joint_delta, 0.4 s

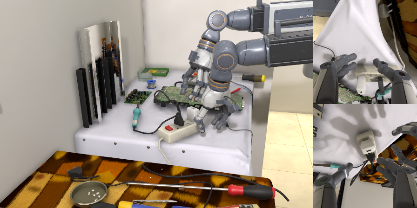R joints 33 87 15 16 -66 -120, 523 -403 127, 44 2 -90, 11 99 7, 55, tips 0 -37 145, 12 35 146, -12 35 147. L joints -39 83 208 14 -75 -142, 521 -292 54, -4 -27 -96, 100 2 -5, 38, tips 0 28 145, 12 -27 146, -12 -27 146. Torso joints 619. Camera 1073 388 489, -44 -81 -38, -87 49 -3

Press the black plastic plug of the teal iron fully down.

R504476507529491310501t500500500i500500500m500500500 L500500500500500500499t500500500i500500500m500500500
